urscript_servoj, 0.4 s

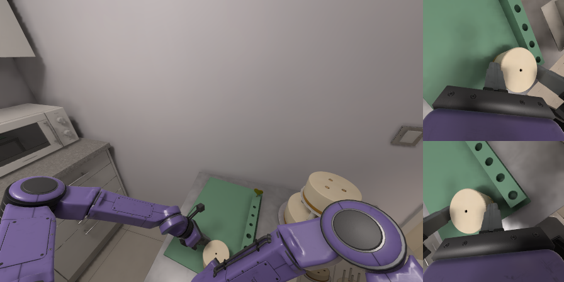R joints 108 -12 55 113 41 87 140, 365 50 68, 56 -11 -82, -48 -85 -21, 0. L joints 109 59 40 124 73 26 15, 437 145 68, 25 -51 -82, -69 -69 22, 0. Torso joints 758. Base. Camera 136 28 719, 82 27 -50, 31 -95 0
servoj([1.8862, -0.2172, 0.9548, 1.9673, 0.7081, 1.5234, 2.4394]) # right
rq_move(255) # right
servoj([1.9023, 1.0366, 0.7032, 2.1557, 1.2752, 0.4541, 0.2614]) # left
rq_move(255) # left
set_torso([0.758])
set_base([0.000, 0.000, 0.0000])

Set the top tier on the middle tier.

servoj([1.9788, -0.1026, 1.0157, 2.0311, 0.7501, 1.4999, 2.3353]) # right
servoj([2.0004, 1.0387, 0.7415, 2.1860, 1.3531, 0.5432, 0.2512]) # left
set_base([0.000, 0.000, 0.0002])
